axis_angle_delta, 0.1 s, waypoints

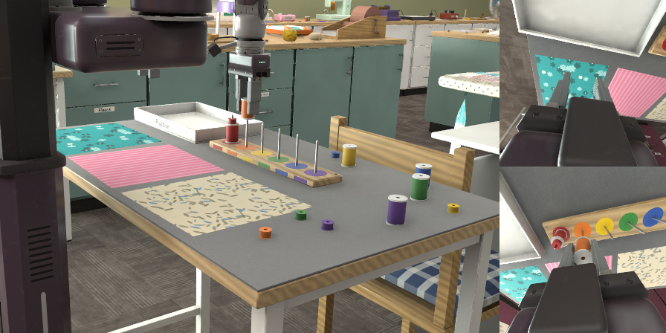R 404 63 111, -1 0 -100, -2 -100 0, 31. L 312 363 160, 0 0 -100, -1 -100 0, 46. Base. Camera -456 -1074 378, 58 76 -28, 80 -60 3

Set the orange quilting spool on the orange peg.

right position: 0.0 0.0 -1.1; rotation: 0.84 -0.53 -0.02 0.2; gripper: 2.8
left position: 0.0 0.0 0.0; rotation: 0.11 0.21 0.97 0.5
base: 0.1 0.0 0.0
